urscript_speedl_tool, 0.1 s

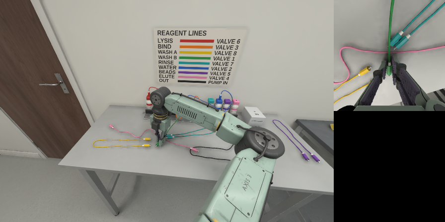R -35 492 433, -4 100 -5, 83 1 -55, 13. Base. Head 6 36. Camera 1364, 0 58 81, 100 0 0

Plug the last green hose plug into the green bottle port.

speedl(in_tool([-0.002, 0.000, -0.030, 0.00, 0.00, 0.00]), a=5)
rq_move(255)
set_base([0.000, 0.000, 0.00])
set_head([0.00, 0.00])
